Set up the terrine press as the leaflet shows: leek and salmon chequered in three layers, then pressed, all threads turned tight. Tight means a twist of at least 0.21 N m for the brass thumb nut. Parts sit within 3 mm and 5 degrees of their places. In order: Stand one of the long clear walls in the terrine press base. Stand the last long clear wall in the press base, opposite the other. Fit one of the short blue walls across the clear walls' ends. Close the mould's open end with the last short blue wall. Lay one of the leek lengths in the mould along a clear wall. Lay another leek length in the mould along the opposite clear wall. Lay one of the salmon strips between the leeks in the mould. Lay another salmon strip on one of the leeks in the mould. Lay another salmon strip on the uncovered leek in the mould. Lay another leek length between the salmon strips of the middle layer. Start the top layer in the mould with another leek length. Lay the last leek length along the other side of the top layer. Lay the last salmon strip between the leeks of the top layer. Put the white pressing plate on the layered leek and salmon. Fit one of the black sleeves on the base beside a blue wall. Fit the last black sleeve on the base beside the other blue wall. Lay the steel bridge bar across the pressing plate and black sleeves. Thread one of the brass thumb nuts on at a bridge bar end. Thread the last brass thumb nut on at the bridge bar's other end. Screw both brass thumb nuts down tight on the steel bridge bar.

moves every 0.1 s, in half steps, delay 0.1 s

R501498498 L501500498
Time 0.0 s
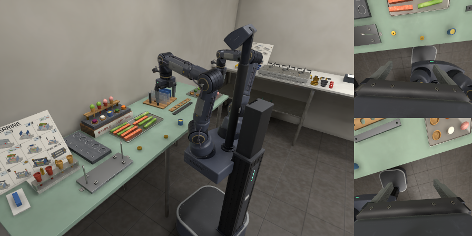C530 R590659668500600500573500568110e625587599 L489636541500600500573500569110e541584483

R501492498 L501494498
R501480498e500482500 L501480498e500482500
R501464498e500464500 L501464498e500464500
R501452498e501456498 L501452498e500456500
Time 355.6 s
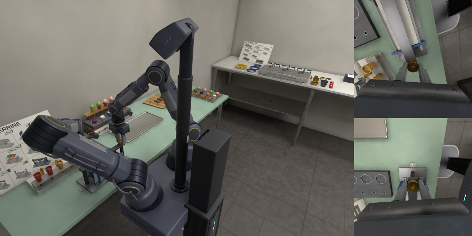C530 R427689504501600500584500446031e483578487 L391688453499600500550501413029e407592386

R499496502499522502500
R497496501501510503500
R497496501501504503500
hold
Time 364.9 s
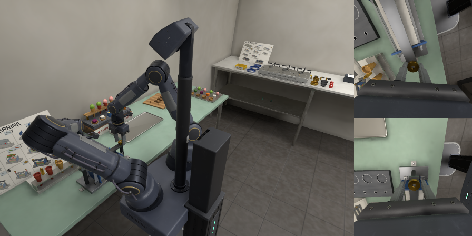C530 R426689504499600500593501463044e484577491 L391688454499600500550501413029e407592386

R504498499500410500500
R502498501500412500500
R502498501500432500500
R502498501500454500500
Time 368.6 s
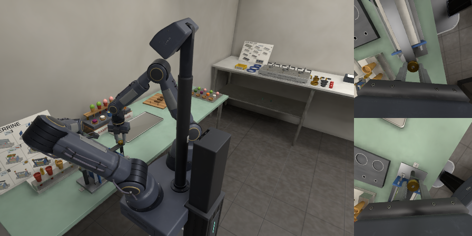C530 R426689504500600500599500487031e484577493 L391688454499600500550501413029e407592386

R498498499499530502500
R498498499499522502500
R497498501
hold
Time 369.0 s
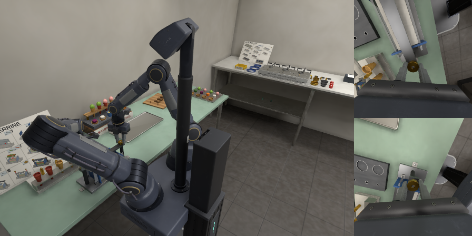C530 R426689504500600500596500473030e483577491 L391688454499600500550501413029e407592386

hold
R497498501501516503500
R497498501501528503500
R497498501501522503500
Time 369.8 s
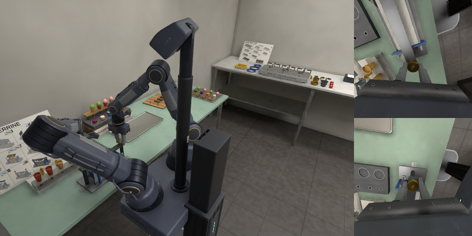C530 R427689504500600500592500460030e483578489 L391688454499600500550501413029e407592386

R497498501501524504500
R497498503
hold
hold
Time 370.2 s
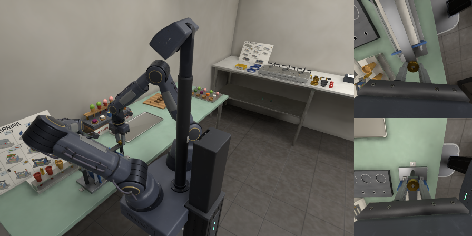C530 R426689504500600500586500449031e483578488 L391688454499600500550501413029e407592386

R497498503501518503500
R497498503501532503500
R497498503501524503500
hold
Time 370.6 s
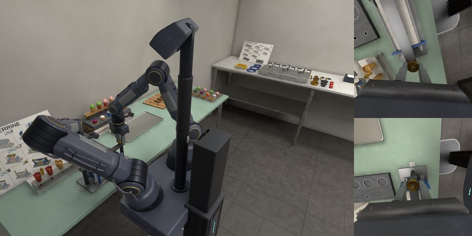C530 R426689504500600500578500438032e482578486 L391688454499600500550501413029e407592386

R497498503
hold
R497498503501506503500
R497498503501518503500
R497498503501528503500
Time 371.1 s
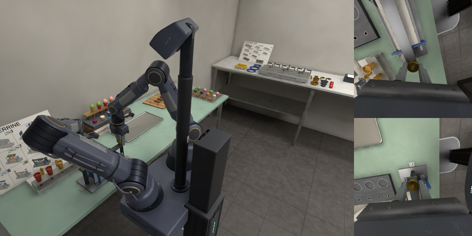C530 R426689504500600500574500433032e482578485 L391688454499600500550501413029e407592386

R497498503501522503500
hold
hold
R498498506499502502513
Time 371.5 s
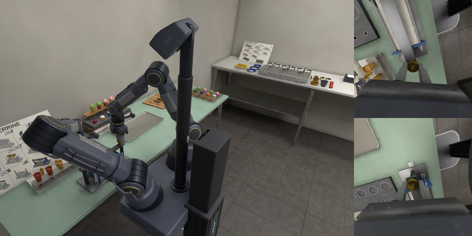C530 R426689504500600500568500427031e482578484 L391688454499600500550501413029e407592386

hold
hold
hold
hold
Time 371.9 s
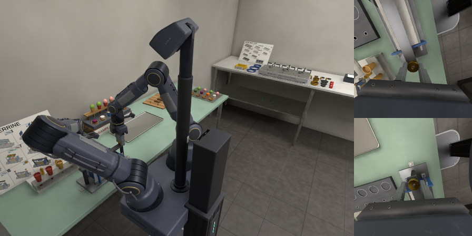C530 R426689504500600500567500426044e482578484 L391688454499600500550501413029e407592386

hold
R504498499502494501500
R504498499500462500500
R504498499500428500500
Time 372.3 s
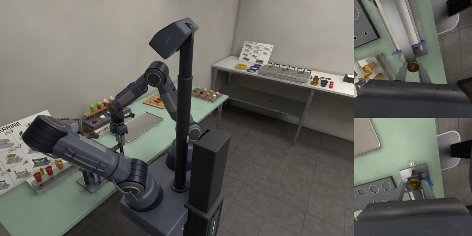C530 R426689504500600500576501435044e482578485 L391688454499600500550501413029e407592386

R504500501500412500500
R502500501500408500500
R502498501498408499500
R504498501498412499500
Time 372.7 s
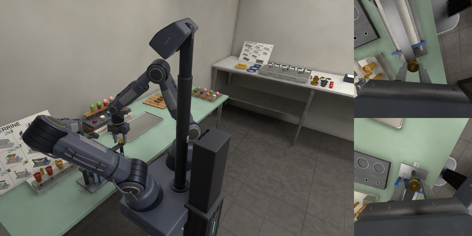C530 R426689504500600500600500497044e484577494 L391688454499600500550501413029e407592386

R504498501499432502500
R504500501499456502500
R504500501500478500500
hold
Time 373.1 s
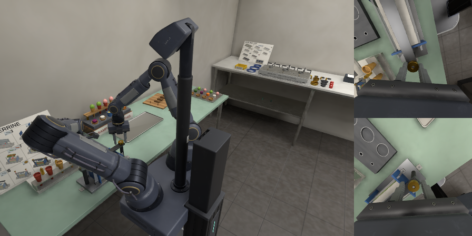C530 R426689504500600499594501534044e484578498 L391688454499600500550501413029e407592386

hold
R504498501500502500460
R504498501500500500460
R502500501499500502460
R502500501499500502462
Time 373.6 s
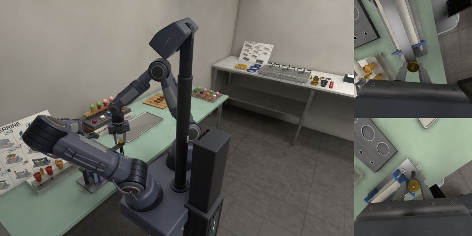C530 R426689505500600499594500534030e485578498 L391688454499600500550501413029e407592386

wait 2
R500498500500504500500
R500498500500516500500
R500498500499528502500
R501498498499524502500
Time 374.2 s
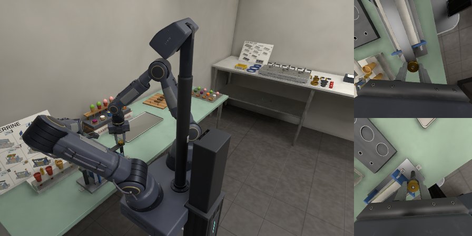C530 R426689505500600500596500528031e484578497 L391688454499600500550501413029e407592386

hold
hold
R501498498499518502500
R501498498499532502500
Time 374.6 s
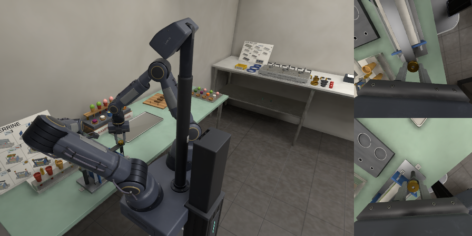C530 R426689505500600500598500520031e484577496 L391688454499600500550501413029e407592386

R499498497499524502500
hold
hold
R498498499499518502500
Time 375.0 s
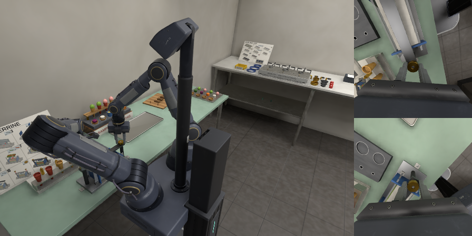C530 R426689505500600500600500507031e484577495 L391688454499600500550501413029e407592386

R498498499499530502500
R499498497499522502500
hold
hold
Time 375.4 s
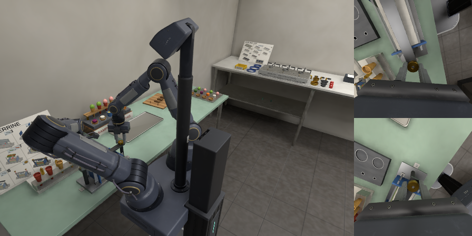C530 R426689505500600499600500494031e484577494 L391688454499600500550501413029e407592386

R498498499499518502500
R498498499499530502500
R498498499499522502500
hold
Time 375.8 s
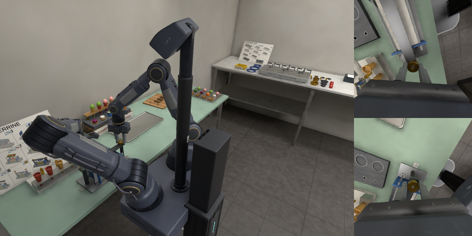C530 R427689505500600499598500481031e483577492 L391688454499600500550501413029e407592386

R496498499
R496498499501500503500
hold
R496498499501502503500
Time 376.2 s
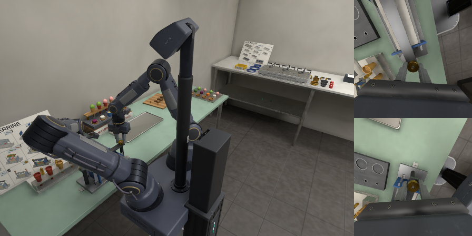C530 R427689505500600499598500479030e483577492 L391688454499600500550501413029e407592386

R496498499499514502500
R496498499499526502500
R496498501501522503500
R496498501501508504500
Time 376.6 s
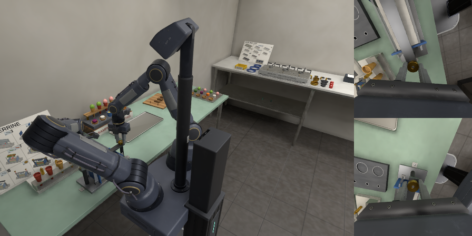C530 R427689504501600500595499468029e483578490 L391688454499600500550501413029e407592386

hold
hold
R496498501499518502500
R496498501499530502500
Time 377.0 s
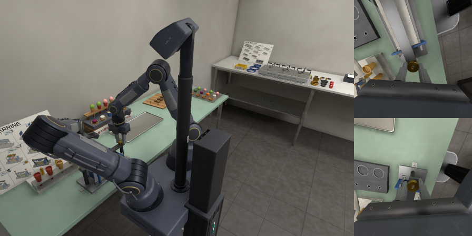C530 R427689504500600500594500465029e483578490 L391688454499600500550501413029e407592386

R496498501501524504500
hold
R496498501
hold
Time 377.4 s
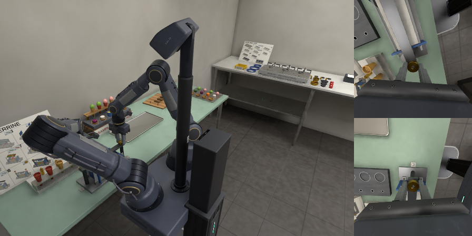C530 R427689504500600499589500454030e483578489 L391688454499600500550501413029e407592386

R496498501501506503500
R496498501501518503500
R496498501501530503500
R495498503499524502500
hold
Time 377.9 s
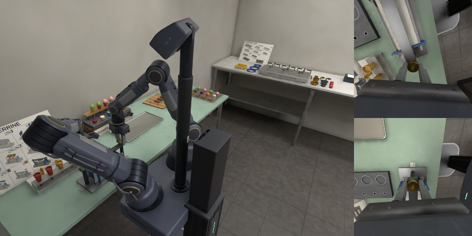C530 R427689504500600500582500443031e482578487 L391688454499600500550501413029e407592386

R497498503501504504500
hold
hold
R497498503501518503500
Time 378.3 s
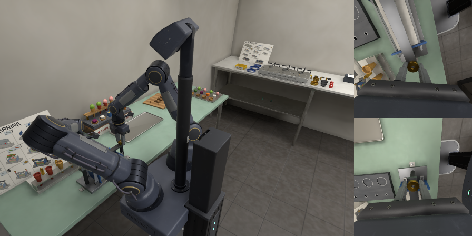C530 R427689504500600500581500442031e482578487 L391688454499600500550501413029e407592386

R497498503501530503500
R495498503501522503500
R495498503501510503500
hold
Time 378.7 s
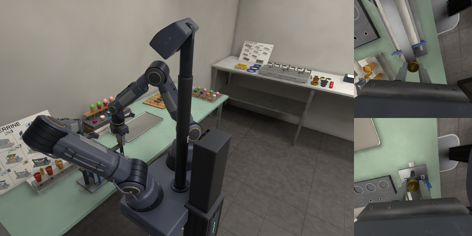C530 R427689504500600500573500431031e482578485 L391688454499600500550501413029e407592386

hold
R496498505501502504513
hold
hold
hold
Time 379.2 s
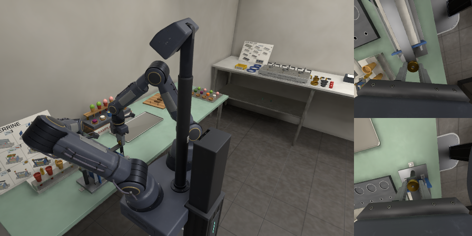C530 R426689504500600500572500431032e482578485 L391688454499600500550501413029e407592386

hold
hold
R503498499500480500500
R503498499500442500500
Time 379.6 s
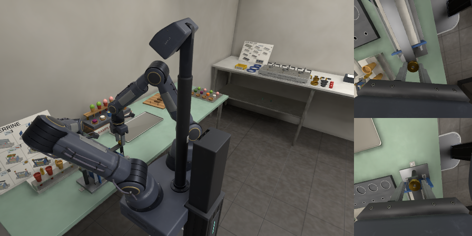C530 R426689505499600500573501432044e482578486 L391688454499600500550501413029e407592386

R504498501500416500500
R504498501500410500500
R504498499500410500500
R504500499498412499500
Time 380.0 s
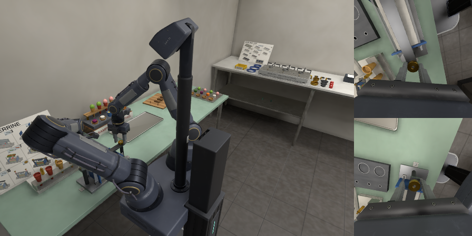C530 R426689504499600500599501486044e484577494 L391688454499600500550501413029e407592386

R502500501497422501500
R502498501499442502500
R503498499502468501500
R503498499500488500500
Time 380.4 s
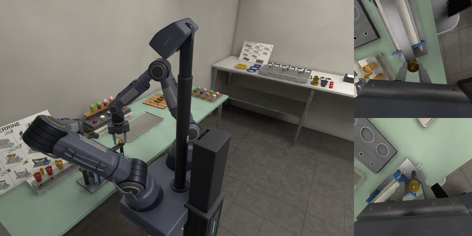C530 R426689504499600499593501537044e484578499 L391688454499600500550501413029e407592386

hold
hold
R504500501500500500460
R504500501500500500460
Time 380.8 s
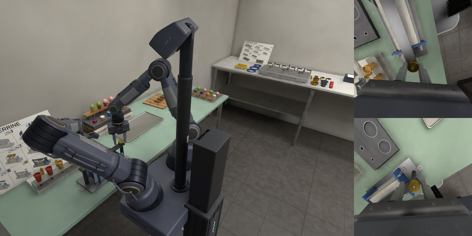C530 R425689504500600499592501540044e484578499 L391688454499600500550501413029e407592386

R504498501500500500460
R504498501500500500464
hold
hold
R498498499499510502500
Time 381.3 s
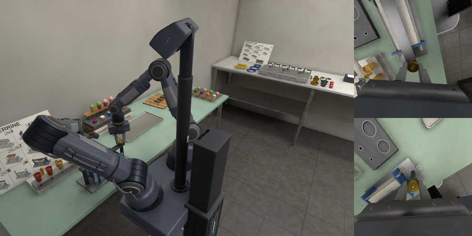C530 R426689504500600499592500540029e484578499 L391688454499600500550501413029e407592386

R498498499499524502500
R499498497501528503500
hold
R499498497
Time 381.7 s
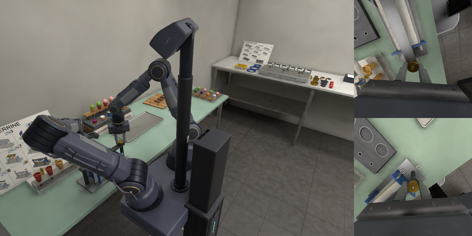C530 R426689505500600499596500529031e484578498 L391688454499600500550501413029e407592386

hold
hold
R499498497497518501500
R499498497499532502500 L508498503
R499498497499524502500
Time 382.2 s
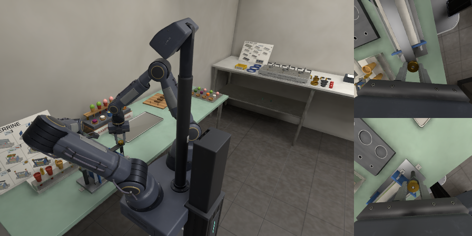C530 R426689505500600499598500520031e484578497 L391688454499600500550501413029e407592386

hold
hold
R496498499499518502500
R496498499499532502500
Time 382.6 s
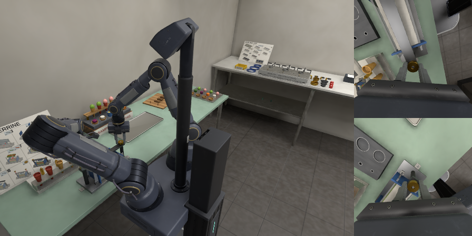C530 R426689505500600499599500513031e484578496 L391688454499600500550501413029e407592386

R497498497499524504500
hold
hold
R497498497499518502500
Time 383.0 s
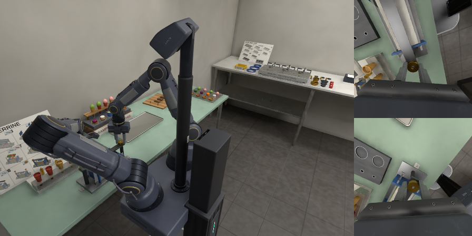C530 R426689505500600499600500500031e484578495 L391688454499600500550500413029e407592386

R497498497501530503500
R496498499501522503500
hold
hold
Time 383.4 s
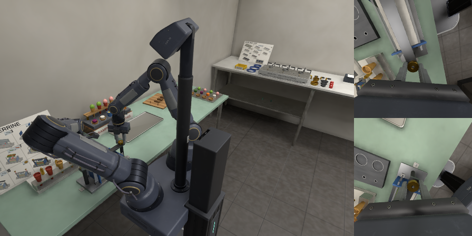C530 R426689504500600500599500486031e483577493 L391688454499600500550501413029e407592386

R496498501499516504500
R496498501499530504500
R496498501501522503500
R494498498501508503500
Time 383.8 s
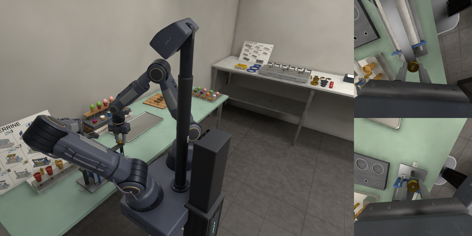C530 R427689504500600499597500475030e483577492 L391688454499600500550501413029e407592386

hold
hold
R494498500499516504500
R494498500499528504500
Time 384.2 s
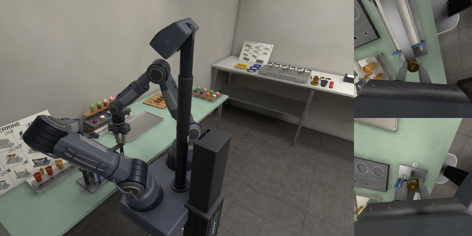C530 R427689504500600500595500470029e483578491 L391688454499600500550501413029e407592386

R494496500501520503500
R494496500501510503500
hold
hold
